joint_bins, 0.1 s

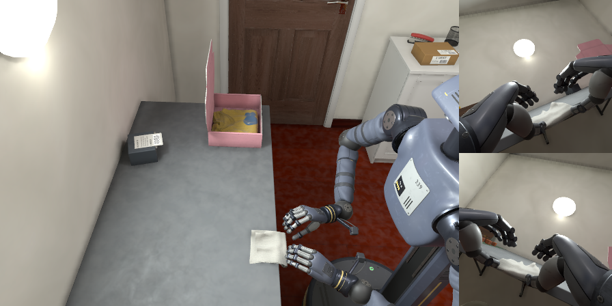R joints 10 40 -76 114 -92 -58 123, 405 -37 831, 79 43 -43, 47 2 88, 43, tips 14 18 124, 21 76 126, 4 76 125, -13 77 122, -28 79 109. L joints -4 39 -55 114 -105 -37 134, 410 43 831, 73 -52 -44, -47 8 -88, 44, tips 15 -17 124, 21 -76 125, 4 -76 125, -13 -77 122, -28 -79 110. Torso joints 664. Base. Camera 643 631 1879, -2 -71 -70, -100 2 1

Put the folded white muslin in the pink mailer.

128 124 126 118 116 121 136 128 129 127 128 128 129 128 128 129 128 128 128 128 128 128 128 131 125 123 118 115 116 137 128 128 129 128 128 128 128 128 127 128 128 128 128 128 127 128 128 128 128 128
